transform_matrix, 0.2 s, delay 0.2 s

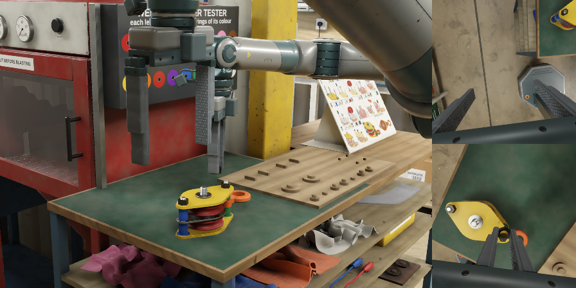R 610 32 122, 0 0 -100, 31 -95 0, 23. L 409 419 282, 0 0 -100, 0 -100 0, 128. Base. Camera -68 985 474, 56 -79 -25, -81 -58 2
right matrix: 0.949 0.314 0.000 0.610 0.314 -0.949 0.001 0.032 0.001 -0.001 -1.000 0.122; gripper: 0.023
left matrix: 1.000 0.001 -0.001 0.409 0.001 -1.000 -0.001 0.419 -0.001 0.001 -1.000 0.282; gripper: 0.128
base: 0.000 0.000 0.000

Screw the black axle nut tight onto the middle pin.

right matrix: 0.649 0.761 0.005 0.592 0.761 -0.649 0.007 0.100 0.009 -0.001 -1.000 0.123; gripper: 0.014
left matrix: 1.000 0.001 0.000 0.408 0.001 -1.000 0.000 0.419 0.000 0.000 -1.000 0.282
